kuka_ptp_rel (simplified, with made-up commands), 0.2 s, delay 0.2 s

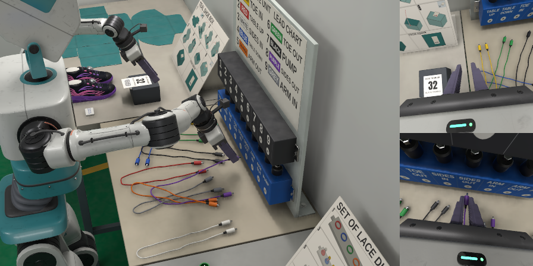R joints 101 16 -117 83 -108 58 -102, 629 -72 921, 50 -1 -86, -3 -100 0, 13. L joints 57 83 -47 126 73 -78 42, 464 361 1021, 50 -1 -86, -2 -100 0, 27. Torso joints 381. Base. Camera 144 -1413 2047, 22 78 -58, 96 -28 -2

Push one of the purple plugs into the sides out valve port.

R: PTP_REL {A1 -0.58, A2 -0.72, A3 0.39, A4 -2.81, A5 0.99, A6 -0.36, A7 -2.25}
R: GRIP(0.0)
